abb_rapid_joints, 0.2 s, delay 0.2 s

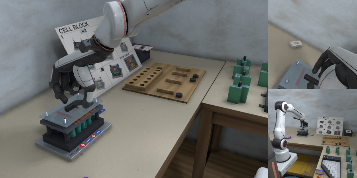R joints -1 11 108 14 28 -24, 677 75 107, 1 14 -99, 100 7 2, 16, tips 24 40 155, 24 93 157, 9 62 105, -14 58 93, -31 56 83. Torso joints 395. Base. Camera 173 497 469, 51 -74 -44, -83 -56 0
MoveAbsJ [-0.9,10.9,108.3,13.8,27.9,-23.8], vmax, fine, tool0;
g_MoveTo 15.8;
Set_thumb [24.2,40.2,154.8];
Set_index [24.1,92.9,157.1];
Set_middle [9.3,61.7,105.3];
Set_ring [-14.3,58.0,92.8];
Set_little [-30.8,55.9,82.7];
Set_torso [395.5];
Set_base [0.0,0.0,0.0];

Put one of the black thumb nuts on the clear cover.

MoveAbsJ [-0.8,10.1,107.7,12.6,29.4,-23.3], vmax, fine, tool0;
Set_thumb [24.1,39.7,154.9];
Set_index [23.9,92.7,157.0];
Set_middle [9.3,61.9,105.8];
Set_ring [-14.3,57.1,93.2];
Set_little [-30.4,55.8,84.3];
